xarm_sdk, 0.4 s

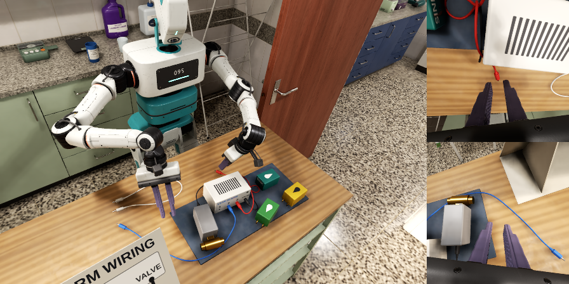R 592 -318 125, 42 -5 -90, -44 -88 -15, 23. L 501 -2 81, -39 -6 -92, 14 -99 0, 23. Base. Camera 1045 -551 919, -55 48 -68, 60 80 8
right.set_servo_cartesian([591.6, -318.4, 124.8, -170.3, -23.4, -30.4])
right.set_gripper_position(152)
left.set_servo_cartesian([501.4, -1.8, 80.7, 179.9, 23.4, 8.1])
left.set_gripper_position(153)
base.move(0.0, 0.0, 0.0)

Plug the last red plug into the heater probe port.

right.set_servo_cartesian([591.6, -318.5, 124.8, -170.3, -23.4, -30.4])
left.set_servo_cartesian([491.5, -2.3, 59.6, 180.3, 14.2, 9.6])
base.move(0.0, 0.1, 0.0)
